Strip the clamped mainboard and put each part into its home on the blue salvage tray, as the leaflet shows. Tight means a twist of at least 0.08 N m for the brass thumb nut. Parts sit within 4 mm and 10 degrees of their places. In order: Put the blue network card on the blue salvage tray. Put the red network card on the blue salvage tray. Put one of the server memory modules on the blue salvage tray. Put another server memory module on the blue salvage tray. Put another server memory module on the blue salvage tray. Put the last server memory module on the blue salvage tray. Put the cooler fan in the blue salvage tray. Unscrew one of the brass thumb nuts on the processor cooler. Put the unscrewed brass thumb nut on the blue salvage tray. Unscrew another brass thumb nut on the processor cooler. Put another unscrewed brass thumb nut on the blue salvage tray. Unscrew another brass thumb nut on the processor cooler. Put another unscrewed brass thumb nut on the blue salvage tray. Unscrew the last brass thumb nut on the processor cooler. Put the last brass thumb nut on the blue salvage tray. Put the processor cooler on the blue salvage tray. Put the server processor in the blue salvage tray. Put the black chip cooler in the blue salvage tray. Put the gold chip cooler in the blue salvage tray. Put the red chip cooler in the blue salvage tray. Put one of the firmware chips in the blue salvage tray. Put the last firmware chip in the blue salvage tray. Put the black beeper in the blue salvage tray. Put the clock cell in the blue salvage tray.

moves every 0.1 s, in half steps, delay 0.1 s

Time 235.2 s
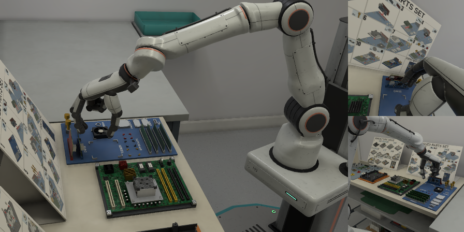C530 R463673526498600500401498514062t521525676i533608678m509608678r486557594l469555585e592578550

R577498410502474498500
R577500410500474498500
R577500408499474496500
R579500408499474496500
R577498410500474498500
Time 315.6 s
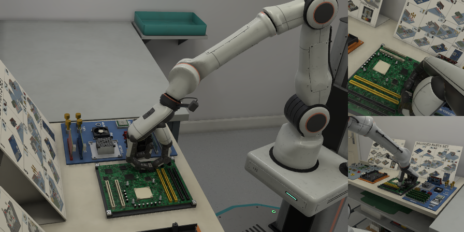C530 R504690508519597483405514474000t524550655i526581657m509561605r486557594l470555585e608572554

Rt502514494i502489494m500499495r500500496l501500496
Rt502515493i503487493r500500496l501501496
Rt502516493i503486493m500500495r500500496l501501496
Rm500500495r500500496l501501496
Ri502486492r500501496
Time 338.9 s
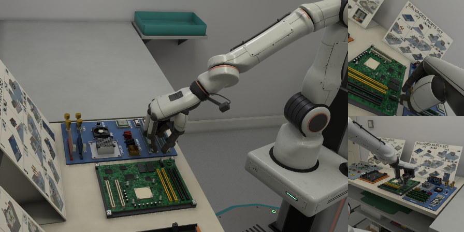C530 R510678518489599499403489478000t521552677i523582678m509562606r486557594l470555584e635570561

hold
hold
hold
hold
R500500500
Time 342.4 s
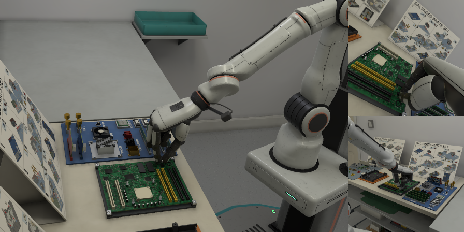C530 R511685516489599498403489476000t522557676i523575678m509562599r486557589l470557580e631570560

Rm500500496r500501496l500501497
R502494500
R502488500m500500496r500501496l500501497
R502478500m500500496l500501497
R502466500
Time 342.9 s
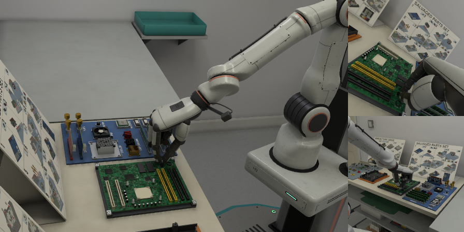C530 R511685516489599498403489476000t522557676i524575678m509562593r486558583l470558575e632570560

R500474500m500501497r499502498
hold
hold
hold
hold
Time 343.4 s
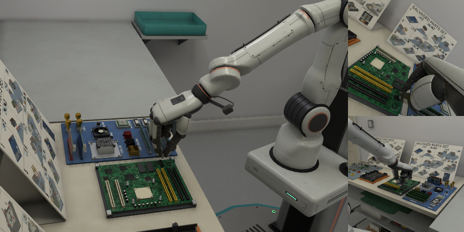C530 R511679516489599498404489476000t522557676i524575678m509563589r486560580l469559573e634570561

R498488531498502500500t503525490i504473488m500501500r500501499l500500499
R495480562t502521492i503477490
R493484581498504502500t502518494i503480492
R491494586498504502500t502516494i503483493
R490500590498504500500t502514495i503485494
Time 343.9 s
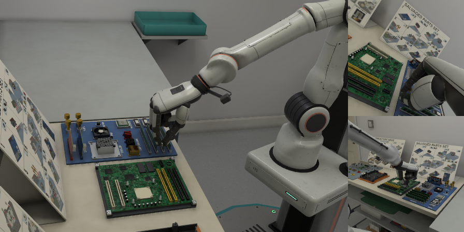C530 R510677529488599496403488478000t521557676i524575678m509564589r486561579l469559572e639571561

R490500596498506500500t502513496i502486495
R490500598498506500500t502512496
R489502604498506502500i502487495
R487502613498506502500t502511496
R488502619498506502500
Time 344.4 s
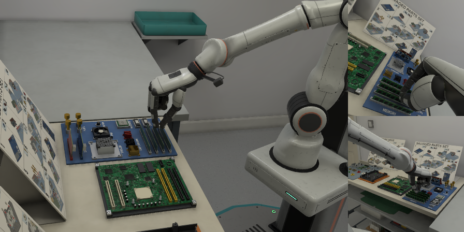C530 R508677555487599493402485483000t522557676i524575678m509564589r486561579l469559572e639571557

R488506617500506502500
R490524590500506500500i502488496
R493546557t502511497
R498542527i501488496
hold
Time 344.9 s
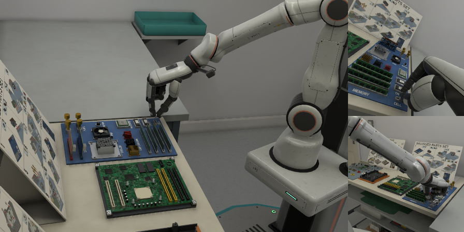C530 R505683578485598491402484488000t522556676i524575678m509564589r486561579l469559572e627570558

hold
R502498498
hold
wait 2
R501500496
hold
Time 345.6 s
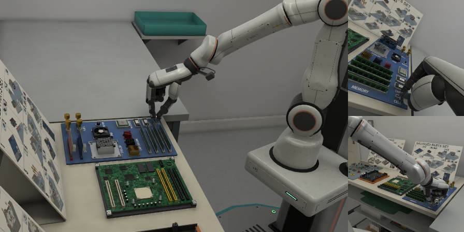C530 R505684579485599492402484488000t522556676i523575678m509564589r486561579l469559572e626570559

hold
hold
R496502499503494493500
R494506499507490484500
R496508501
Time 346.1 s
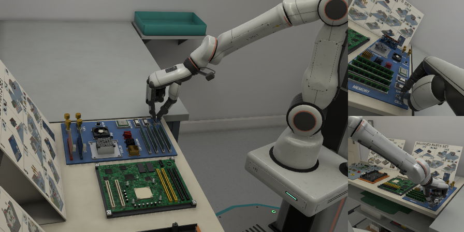C530 R505684578487599492402486486000t522556676i523575678m509564589r486561579l469559572e625570559

R500506502501498496500
R502502500
R502504500
hold
hold
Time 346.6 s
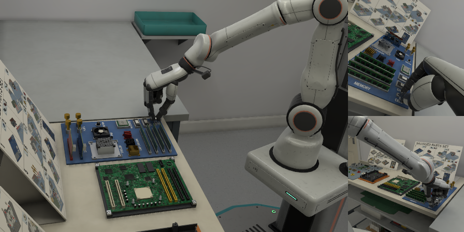C530 R505686578493600494402492483000t522556676i523575678m509564589r486561579l469559572e622570560

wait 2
R500502500
R500504500
R500504500
R500502500
R498502502
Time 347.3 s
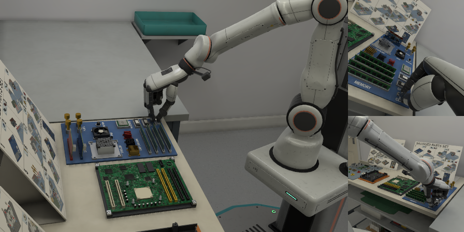C530 R505687578493600494402492483000t522556676i523575678m509564589r486561579l469559572e621570561

hold
R500498502
hold
hold
hold
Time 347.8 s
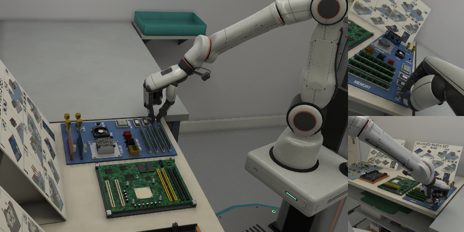C530 R505687579493600494402492483000t522556676i523575678m509564589r486561579l469559572e621570561

hold
hold
Rt501507498i501493497
Rt500501500i500499500
Rt500499500i500501500
Rt500498500i500501500
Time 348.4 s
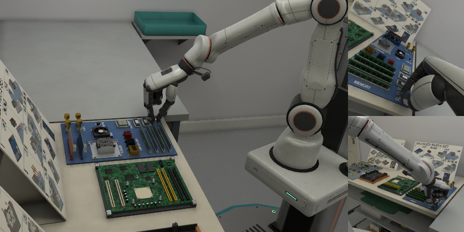C530 R505687579493600494402492483000t521555677i523577679m509564589r486561579l469559572e621570561

Rt500498500i500502500
Rt501498500i500503500
Rt500497500i499503500
Rt500498500i499504500m500498504r500498503l501498503
Rt500499500m500497506r500499505l500498505
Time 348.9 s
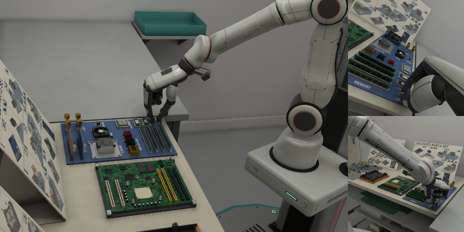C530 R505687579493600494402492483000t522552677i523579678m509564589r486561579l469559572e621570561

Rm500498511r500496507l501497509
Rm500501507r500498508
Rm500500505r500500506l501500504
Rm500500503r500500506l501500502
Rm499500503r500500503l501500502
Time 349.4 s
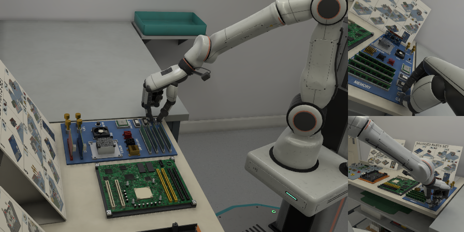C530 R505687579493600494402492483000t522551677i522582679m509562600r486558590l469556581e621570561

Rm499500503r500500503l500500502
R500490500m500500503r500500502l500500502
R500470500m500500503
R502460500
R502474500
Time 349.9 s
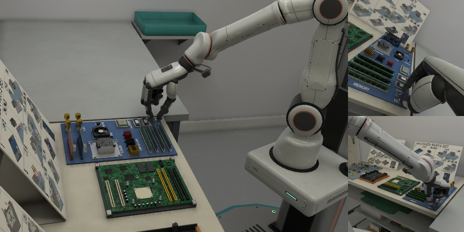C530 R504683579493600494402492483000t522551677i522582679m509562605r486557594l469556584e623570560

R500492500
hold
hold
R504470497t500496500i500504500
R505442497502496498500t500490500i499509499
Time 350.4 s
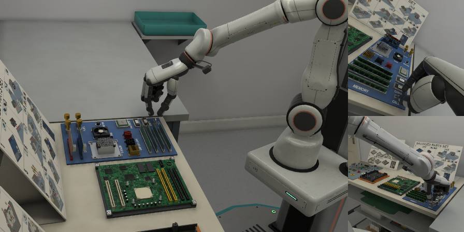C530 R505681579493600494402492483000t522551677i522582679m509562606r486557594l469556584e624570560

R514428491505490495500t500485500i499515500
R523434485509486492500t500483500i499517500
R527436484509484492500
R525444484508486490500
R516468490505490493500
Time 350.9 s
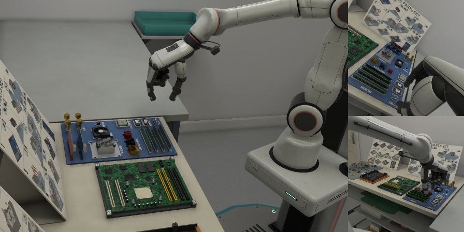C530 R510663576498600500404498472029t521532677i522601678m509562606r486557594l469556584e633570556

R507488496
R502500500
hold
hold
hold
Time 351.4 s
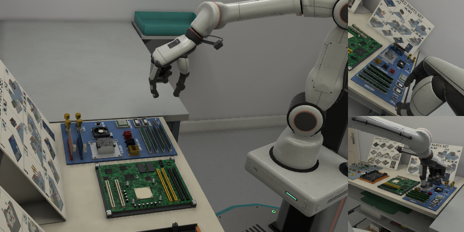C530 R512660576500600501405501470030t521530677i522602678m509562606r486557594l469556584e635570555

hold
hold
hold
hold
hold
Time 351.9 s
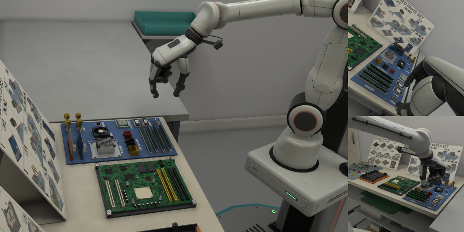C530 R512660576500600501405501470030t521530677i522602678m509562606r486557594l469556584e635570556

hold
hold
hold
hold
hold
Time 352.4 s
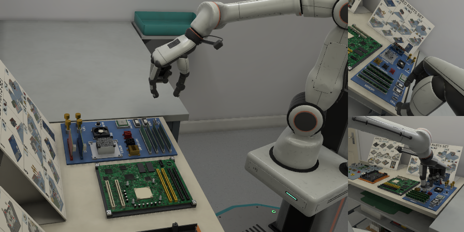C530 R512660576500600501405501470030t521530677i522602678m509562606r486557594l469556584e635570556

done
